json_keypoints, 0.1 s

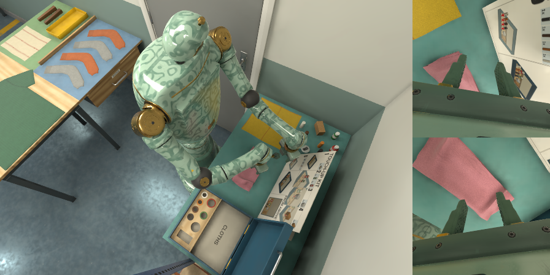R 426 -24 120, -1 1 -100, 83 -56 -1, 50. L 527 116 120, 0 1 -100, 82 -57 0, 50. Base. Camera 476 -451 1288, -28 34 -90, 84 54 -6
{"right": {"points": [427.1, -25.5, 239.7, 397.4, -4.2, 120.1, 455.5, -43.7, 119.3]}, "left": {"points": [526.6, 114.5, 240.3, 555.7, 95.7, 120.2, 498.3, 135.3, 120.4]}, "base": [0.0, 0.0, 0.000]}

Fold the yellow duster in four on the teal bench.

{"right": {"points": [427.4, -25.7, 221.3, 397.9, -4.2, 101.7, 455.9, -43.7, 100.9]}, "left": {"points": [526.6, 114.6, 221.8, 556.0, 95.7, 101.8, 498.7, 135.3, 101.8]}, "base": [0.0, -0.1, 0.000]}
